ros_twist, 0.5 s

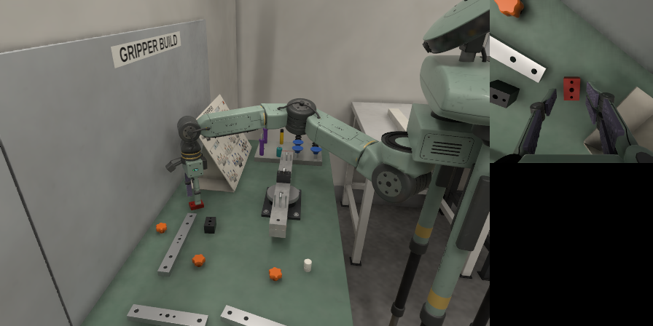R 847 8 49, 0 0 -100, 69 -73 0, 52. Base. Camera 355 824 644, 31 -84 -45, -94 -35 -1

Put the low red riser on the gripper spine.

twist: {linear: {x: 0.001, y: 0.000, z: -0.009}, angular: {x: 0.00, y: 0.00, z: -0.01}}
gripper: {position: 0.052}
cmd_vel: {linear: {x: 0.000, y: 0.000}, angular: {z: 0.000}}
